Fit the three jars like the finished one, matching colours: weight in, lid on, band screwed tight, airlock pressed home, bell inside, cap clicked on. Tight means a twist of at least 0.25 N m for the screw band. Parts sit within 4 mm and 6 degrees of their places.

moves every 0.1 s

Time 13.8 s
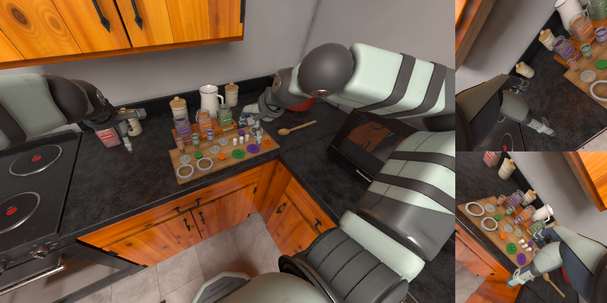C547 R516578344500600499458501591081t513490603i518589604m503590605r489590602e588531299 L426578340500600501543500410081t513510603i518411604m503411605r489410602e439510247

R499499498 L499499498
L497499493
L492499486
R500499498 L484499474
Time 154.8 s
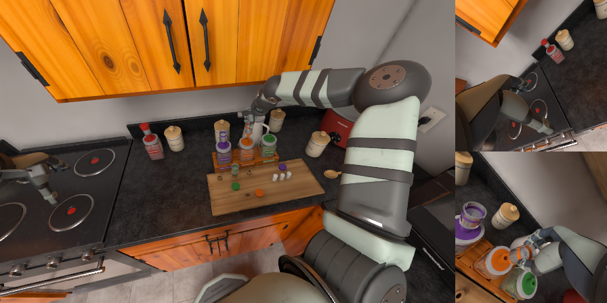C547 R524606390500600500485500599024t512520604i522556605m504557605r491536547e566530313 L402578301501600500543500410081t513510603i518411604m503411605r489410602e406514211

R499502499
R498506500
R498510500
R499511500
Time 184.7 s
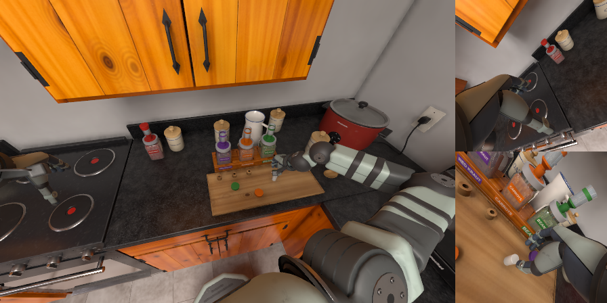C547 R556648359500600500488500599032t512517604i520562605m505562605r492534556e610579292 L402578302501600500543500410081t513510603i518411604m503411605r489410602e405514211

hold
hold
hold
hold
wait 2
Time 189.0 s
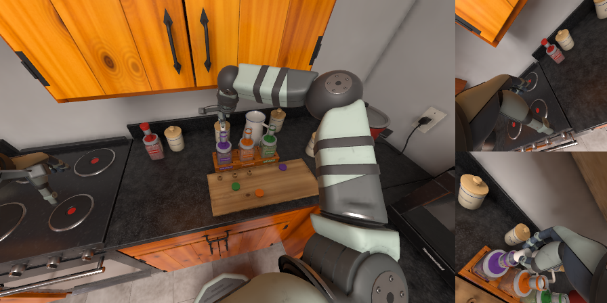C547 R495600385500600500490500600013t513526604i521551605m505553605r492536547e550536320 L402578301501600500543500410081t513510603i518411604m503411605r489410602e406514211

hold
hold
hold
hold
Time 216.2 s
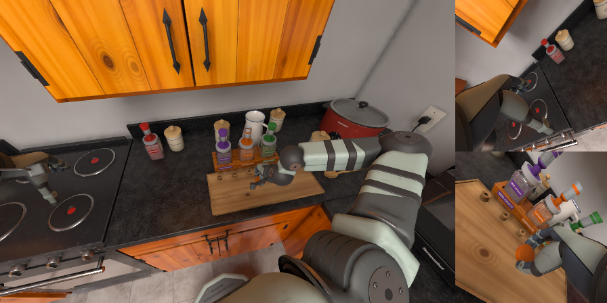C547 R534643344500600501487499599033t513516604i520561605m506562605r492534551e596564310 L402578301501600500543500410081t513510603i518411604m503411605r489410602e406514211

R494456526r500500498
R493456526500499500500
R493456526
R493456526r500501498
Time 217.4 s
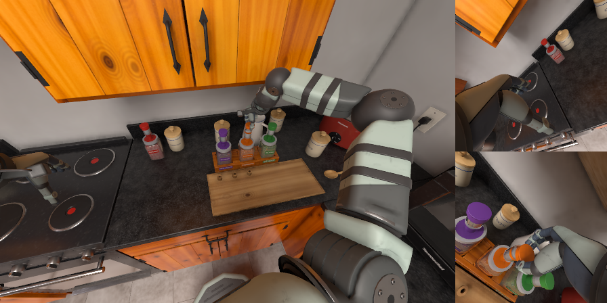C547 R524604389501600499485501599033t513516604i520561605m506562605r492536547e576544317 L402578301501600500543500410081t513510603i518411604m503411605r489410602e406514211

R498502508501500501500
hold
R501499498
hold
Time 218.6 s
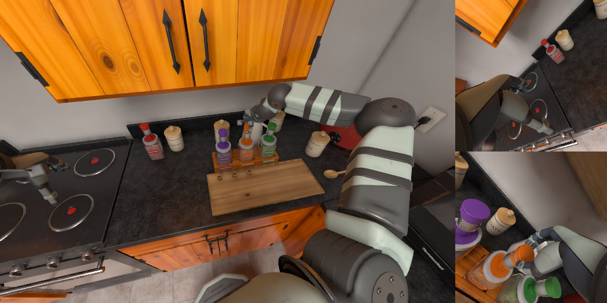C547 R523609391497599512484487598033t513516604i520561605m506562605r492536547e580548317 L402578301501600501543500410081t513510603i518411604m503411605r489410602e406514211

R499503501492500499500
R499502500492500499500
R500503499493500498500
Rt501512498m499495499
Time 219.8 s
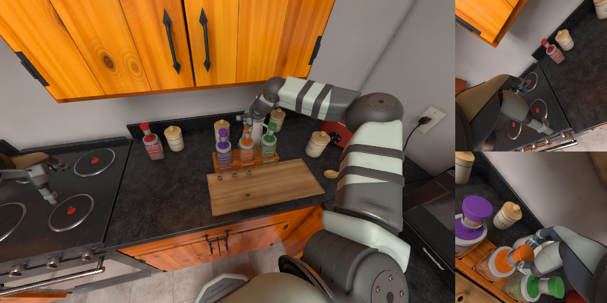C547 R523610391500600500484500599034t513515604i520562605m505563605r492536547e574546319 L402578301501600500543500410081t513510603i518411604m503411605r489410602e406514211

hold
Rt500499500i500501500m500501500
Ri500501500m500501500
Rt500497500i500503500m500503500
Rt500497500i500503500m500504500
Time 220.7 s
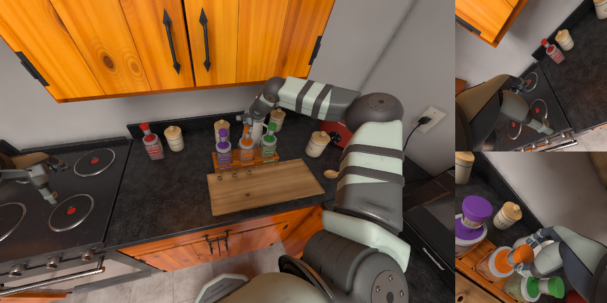C547 R523610391500600500484500599043t513511604i520567605m505567605r492535550e574546319 L402578301501600500543500410081t513510603i518411604m503411605r489410602e406514211

R500491498r500499505
R500488498m501500500
R501488499t500502500i500498500m501498500
R506493500t500505500i500495500m500495500
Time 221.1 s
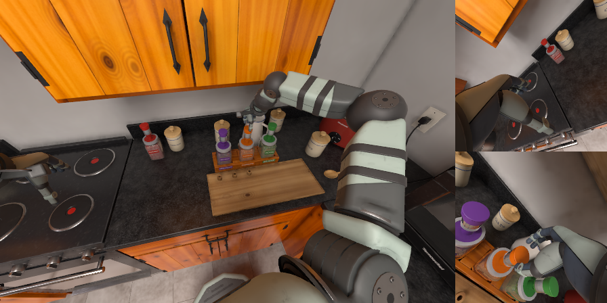C547 R523606391500600500484500599044t513511604i520567605m505567605r492534555e574544318 L402578301501600500543500410081t513510603i518411604m503411605r489410602e406514211

R514497501t500505500m500495500e507505499
R524499503500502500500t500505500i500495500m500495500
R530499505t500504500i500495500m500495500
R533499505501502500500t500504500i500495500m500495500
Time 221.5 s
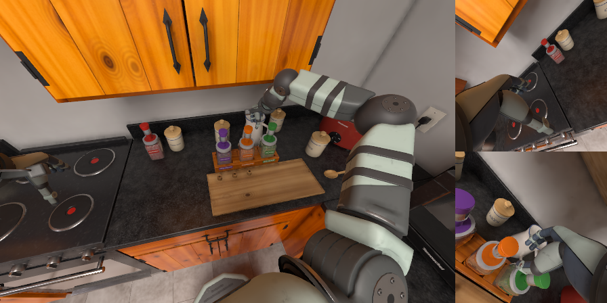C547 R532605392500600500486500599032t513517605i520561605m505561605r492534555e579546317 L402578301501600500543500410081t513510603i518411604m503411605r489410602e406514211

R533499505501502500500t500504500i500495500m500495500
R532498505500502500500t500504500i500495500m500495500
R531498504500502500500t500504500i500495500m500495500
R525499503500502499500t500505500i500495500m500495500
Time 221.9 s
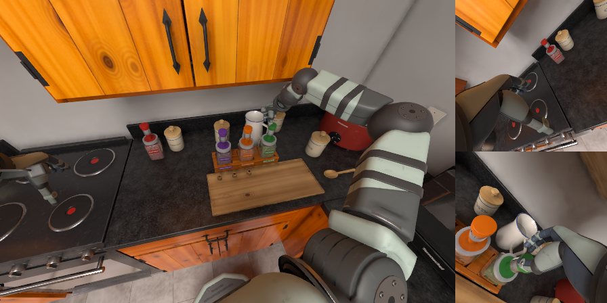C547 R545605395499600500489500599023t513520605i520556605m505556605r492534555e586549313 L402578301501600501543500410081t513510603i518411604m503411605r489410602e406514211

R517499502t500505500i500495500m500495500
R508499500500501500500t500505500i500495500m500495500
Rt500505500i500495500m500494500
Rt500505500i500494500m500494500
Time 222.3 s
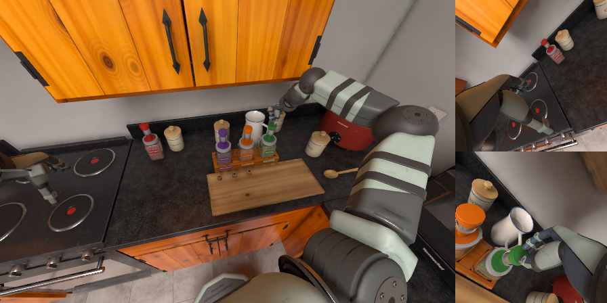C547 R551605396500600500491500600010t513527605i520549605m505549606r492534555e587549313 L402578301501600500543500410081t513510603i518411604m503411605r489410602e406514211

Rt499505500i500494500m500494500
Rt499505500i499494500m500495500
Rt500505500
R500504499t500505500
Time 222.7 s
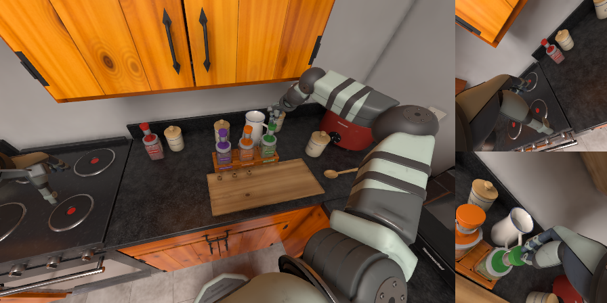C547 R551605396500600500491500600000t512531605i520544606m505543606r492534555e587549313 L402578301501600500543500410081t513510603i518411604m503411605r489410602e406514211

R500509499t500503499i500497499m500498499
R501512499t501509497i499495498m500495497r500500499
R502513498t501513495i498494497m499494496r500500498
R503517498t503521491i497491496m499491495
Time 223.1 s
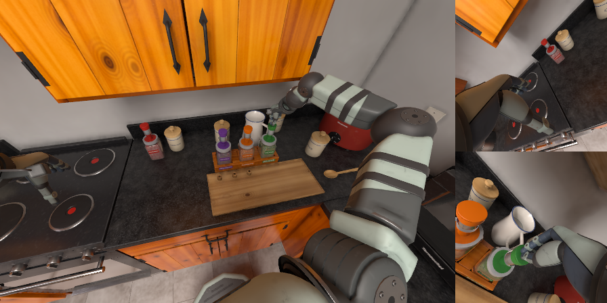C547 R551608396499600501491499600000t512534604i520541605m506541605r492534555e588551313 L402578301501600501543500410081t513510603i518411604m503411605r489410602e406514211

R504520500r500500498
R504521501t503518492r500500498
Rr500500498
Rr500500498
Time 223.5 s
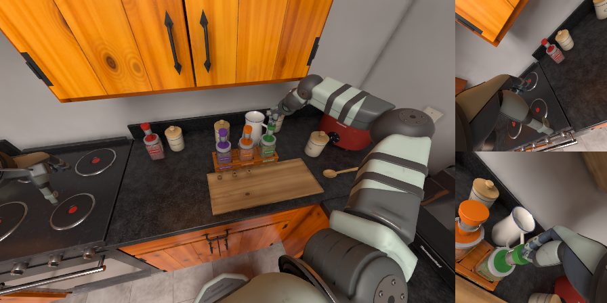C546 R551608398499600502491498600000t512537604i519541605m506540604r492534552e588552316 L402578302501600501543501410081t513510603i518411604m503411605r489410602e406514214

Rr500500498
R504519501r500500498
R503513501r500500498
R501505501r500501498
R495496499
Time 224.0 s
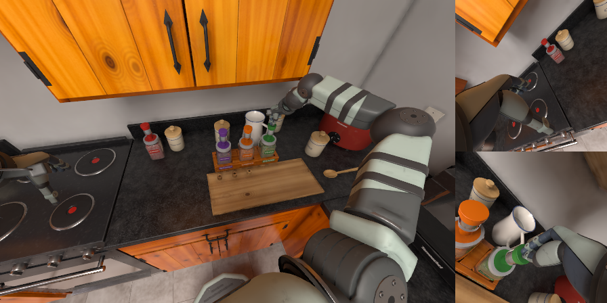C546 R551608397500600501491499600000t512537604i519540605m506540604r492534549e588551314 L402578302501600501543500410081t513510603i518411604m503411605r489410602e406514213

R485489496500499499500
R469487492500498500500r500501499e488494506
R457491487500497500500e482493509
R453497487500497500500
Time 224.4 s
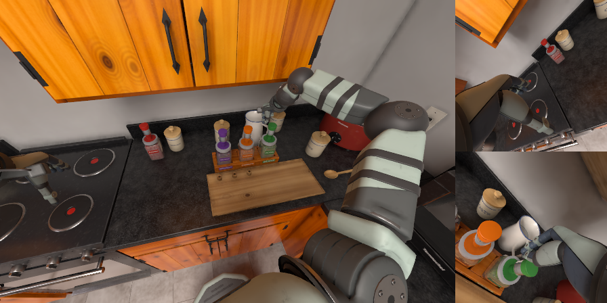C547 R539605393500600500488500599000t513537604i519541605m506540604r492535548e582548315 L402578301500600500543500410081t513510603i518411604m503411605r489410602e406514210

R455499490501497500500r499501499
R466504493500498500500
R479509496500498500500
R491513497t502514494i498493497m499494497r500501499
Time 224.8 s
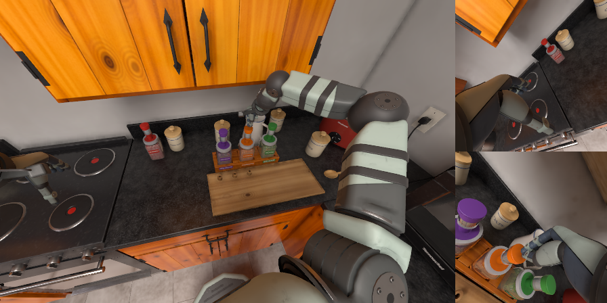C547 R525606391500600500485500599000t513537604i519541605m506540604r491536547e575545319 L402578301501600501543500410081t513510603i518411604m503411605r489410602e406514211

R500514498t501505498i500498499m499499499r500501498
R504516498t501504498r501500500
R504520499t502512495i499494497m499495497r500499502
R504521499t502517492i498491496m499492496
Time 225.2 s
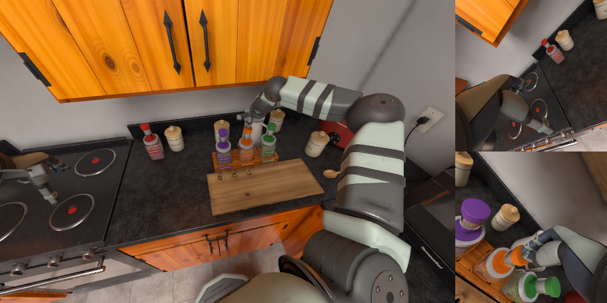C546 R523608392499600503484497599000t513537603i520541605m505541604r492536546e575547321 L402578302501600501543501410081t513510603i518411604m503411605r489410602e406514213

Rr500500501
hold
Ri496493497
hold
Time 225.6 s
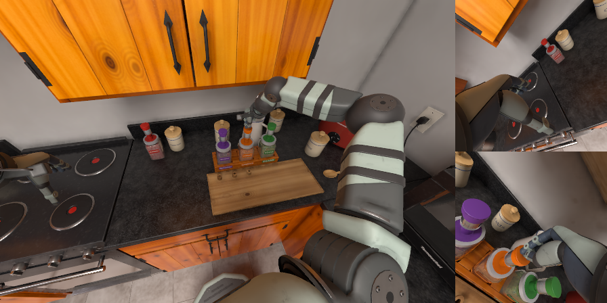C546 R523609393498600503484497599000t512539602i520537604m503538603r491536547e575547321 L402578302501600501543500410081t513510603i518411604m503411605r489410602e406514213

R505519499t503514494i497495498
R505514499t503514494
R505507499r500500499
R499498498i498495497
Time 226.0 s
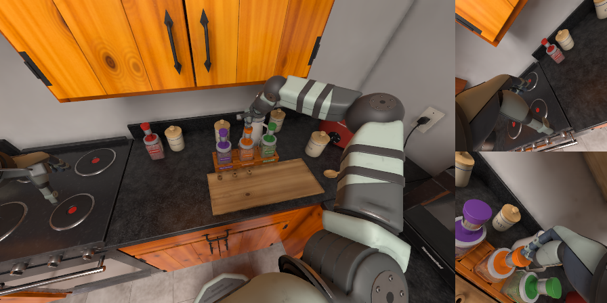C546 R523608392499600501484498599000t512540602i519538604m503539603r491536547e575546320 L402578302501600501543500410081t513510603i518411604m503411605r489410602e406514213

R490489497499501499500
R475487493500502500500
R460490489500503500500e468492508
R454495487500504500500e460495510
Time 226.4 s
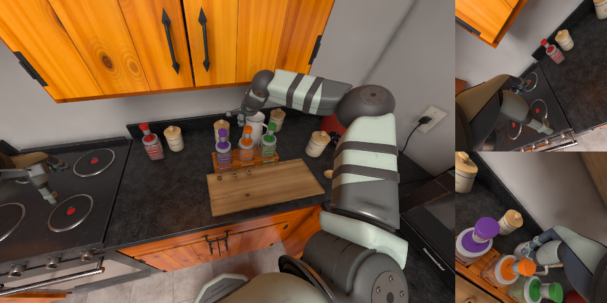C547 R512605388500600500486500599000t512541602i518539604m503539604r492536546e566542320 L402578301500600500543500410081t513510603i518411604m503411605r489410602e406514211

R453499488500504500500
R462503492
R476507495500501500500
R489511497500501500500t502508497i499495498m501496498r500501499
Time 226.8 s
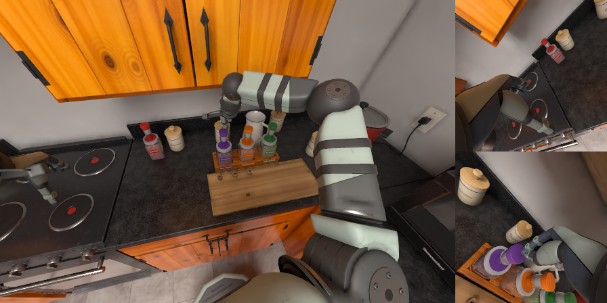C547 R496606385500600500490500600000t512541602i518539604m503539604r492536546e553541323 L402578301501600500543500410081t513510603i518411604m503411605r489410602e407514211

R499513498t501499500i501500501m501500501r500501498
R504514499t500497500i502501501m501501501r500500501
R505518498t501502498i501500500m501499499r500498503
R504519499t502510495i499496498m500495497
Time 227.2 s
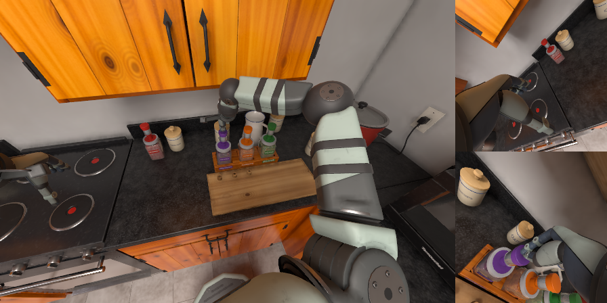C547 R495608386499600502491498600000t512539602i519538604m504539604r492537546e551543325 L402578301501600501543500410081t513510603i518411604m503411605r489410602e406514212

R503519499t502514493i498495497m500494496r500499501
Rt503514494i498495497r500501499
hold
hold
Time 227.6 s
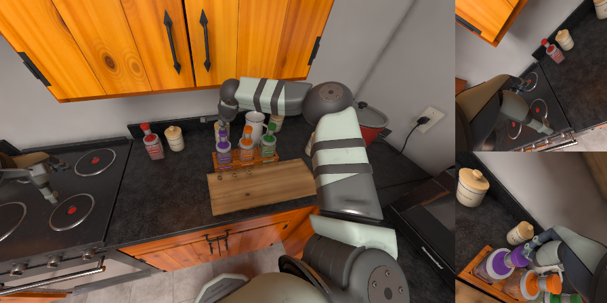C546 R495609387498600502491497600000t512540602i519537603m504539603r492536547e551543325 L402578302501600501543500410081t513510603i518411604m503411605r489410602e406514213

R503512498
R502504498
R503493495i498495498
R504480489
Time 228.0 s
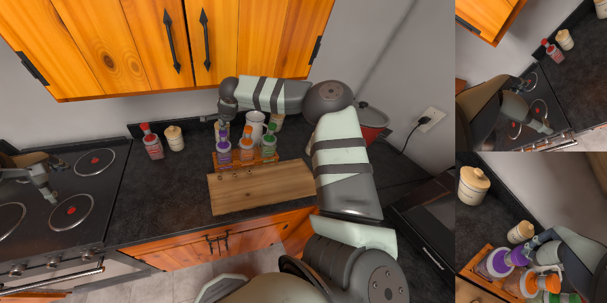C547 R495608385500600500491500600000t512541602i520539604m504539603r492536547e551541323 L402578302501600500543500410081t513510603i518411604m503411605r489410602e406514211

R509475475t501504499i500501501m501499500r500500501
R516480458t500478505i503521504m501521505r500499504
R520487451t500454503i501544502m501540504r500498506e526482484
R519490453t500449501i501544500m501544502r500499505e521476479
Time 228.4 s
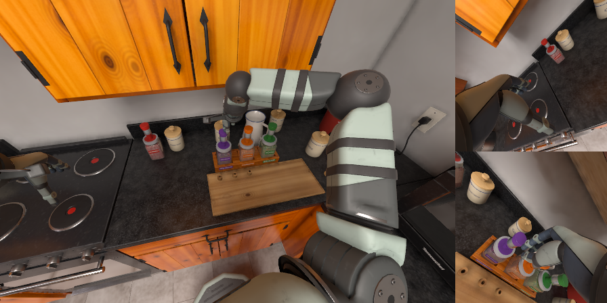C547 R501599370500600501491499600018t513526606i522557608m505556608r492535551e561534318 L402577301501600501543500410081t513510603i518411604m503411605r489410602e406514211

R515494463i499532496m501532498r500499504e514478480
R510496475i498514497m500517497r500499503e509486486
R505498486i498506498
R502499494
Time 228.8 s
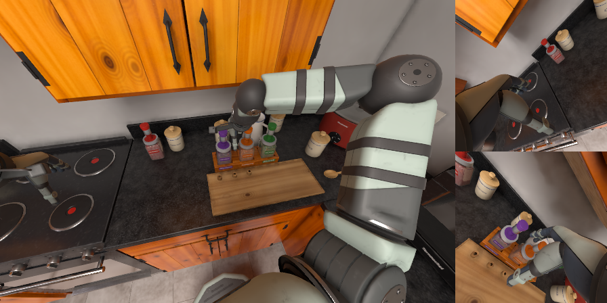C547 R505597358500600500491500600081t513490603i521588605m505588606r492534555e566527311 L402578301501600500543500410081t513510603i518411604m503411605r489410602e406514211

hold
hold
hold
hold
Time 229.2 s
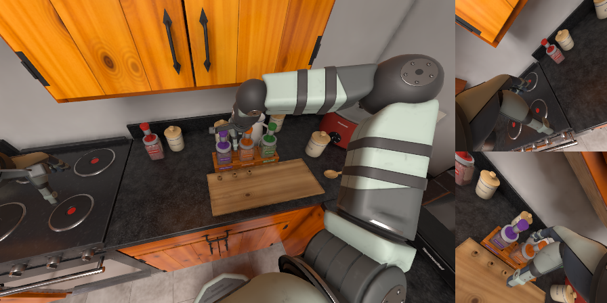C547 R505597358500600500491500600081t513490603i520587605m505589605r492534555e566527311 L402578301501600500543500410081t513510603i518411604m503411605r489410602e406514211

R501500499
hold
hold
hold
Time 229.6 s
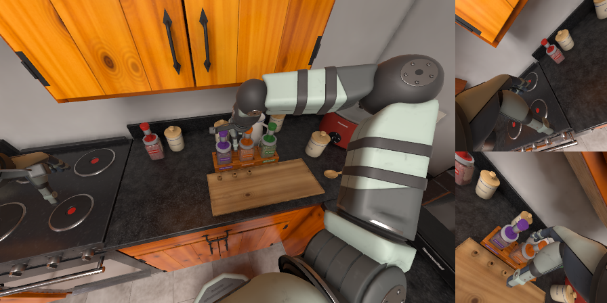C547 R506597358500600500491500600081t513490603i520587605m505589605r492534555e566527311 L402578301501600501543500410081t513510603i518411604m503411605r489410602e406514211

R501499499
done
